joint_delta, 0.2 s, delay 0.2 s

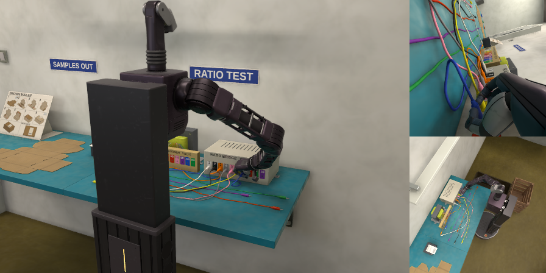R joints 51 37 -92 61 -15 28 30, 538 -109 41, 53 23 -82, -8 97 23, 2, tips 17 27 90, 16 47 92, 5 38 53, -9 36 47, -18 35 43. Torso joints 792. Base. Camera -935 -717 724, 84 46 -30, 48 -88 0

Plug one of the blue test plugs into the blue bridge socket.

R503490501478501512501498t502522486i505480485m500500500r500499500l501499501 B500500500
